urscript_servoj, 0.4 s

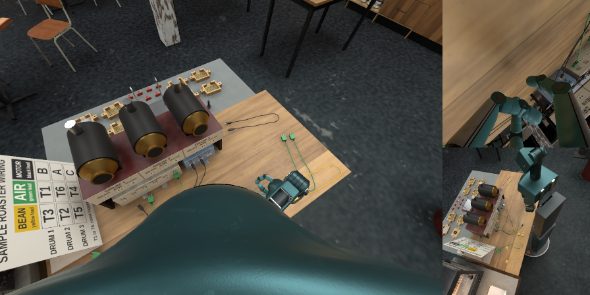R joints 52 4 97 0 -100 -109, 328 -174 62, 35 53 -77, 42 65 64, 42, tips 0 29 107, 25 15 152, -25 14 152. Torso joints 835. Base. Head -3 60. Camera 97 -2 852, 50 -3 -87, -5 -100 0
servoj([0.9079, 0.0621, 1.6959, -0.0046, -1.7534, -1.9022])
rq_move(183)
set_thumb([0.000, 0.029, 0.107])
set_index([0.025, 0.015, 0.152])
set_middle([-0.025, 0.014, 0.152])
set_torso([0.835])
set_base([0.000, 0.000, 0.0000])
set_head([-0.0496, 1.0520])

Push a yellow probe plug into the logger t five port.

servoj([0.9078, 0.2846, 1.4126, -0.0611, -1.6345, -2.2901])
set_thumb([0.000, 0.029, 0.106])
set_index([0.026, 0.015, 0.152])
set_middle([-0.025, 0.015, 0.152])
